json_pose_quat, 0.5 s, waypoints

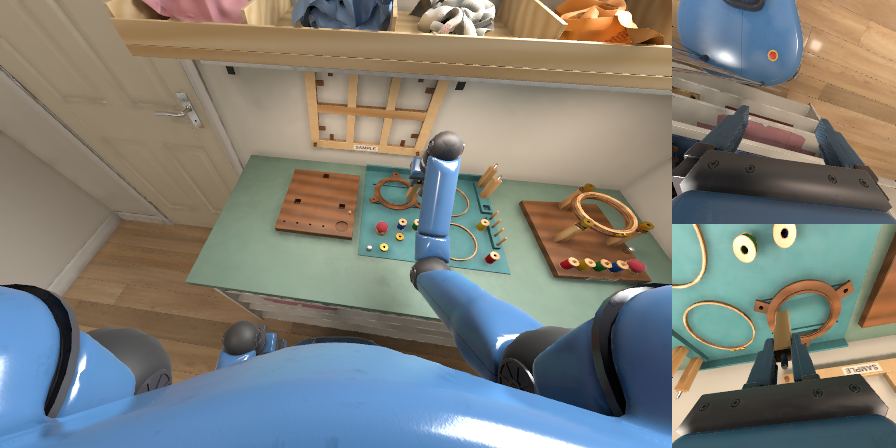R 635 -279 965, 37 -5 -93, 15 99 0, 23. L 161 212 737, 0 0 -100, 0 100 0, 94. Base. Camera 100 0 1525, 55 0 -84, 0 -100 0
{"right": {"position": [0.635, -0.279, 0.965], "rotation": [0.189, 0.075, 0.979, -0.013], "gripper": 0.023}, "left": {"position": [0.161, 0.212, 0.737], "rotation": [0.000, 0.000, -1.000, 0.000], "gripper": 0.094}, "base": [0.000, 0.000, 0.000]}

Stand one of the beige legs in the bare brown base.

{"right": {"position": [0.641, -0.084, 0.968], "rotation": [0.176, 0.078, 0.981, 0.020], "gripper": 0.012}}
